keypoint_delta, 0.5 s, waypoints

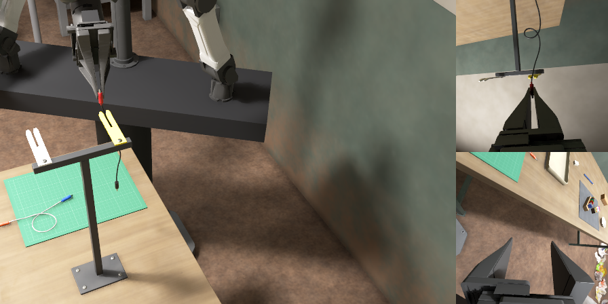R -579 948 1123, -7 73 -68, -71 -51 -48, 75. L -188 654 856, 27 32 -91, 96 2 29, 7. Camera 1030, 5 68 74, 100 -7 0

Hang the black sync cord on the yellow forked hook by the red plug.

R500500500 L511503471496501500508503504
